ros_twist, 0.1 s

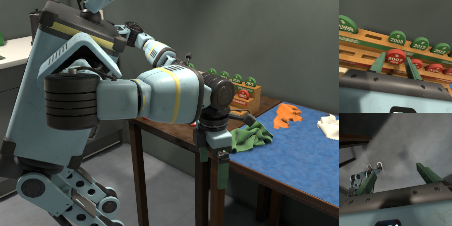R 336 -507 957, 0 0 -100, 0 -100 0, 110. L 624 326 885, 78 45 -45, 50 -86 1, 53. Base. Camera 63 -1168 1442, 22 88 -42, 96 -26 -4

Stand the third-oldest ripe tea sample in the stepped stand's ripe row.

right_twist: {linear: {x: 0.000, y: 0.000, z: 0.000}, angular: {x: 0.00, y: 0.00, z: 0.00}}
right_gripper: {position: 0.110}
left_twist: {linear: {x: 0.006, y: 0.024, z: -0.025}, angular: {x: 0.00, y: 0.00, z: 0.00}}
left_gripper: {position: 0.042}
cmd_vel: {linear: {x: 0.000, y: 0.000}, angular: {z: 0.00}}
